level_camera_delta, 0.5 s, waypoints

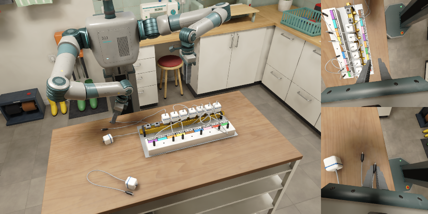R -334 922 1060, -42 91 1, 3 0 100, 11. L 116 707 1144, 0 100 -1, -26 1 96, 28. Base. Camera 949, -3 62 79, 100 5 0

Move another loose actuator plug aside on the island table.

R500509503500500500489 L500500500 B500500500
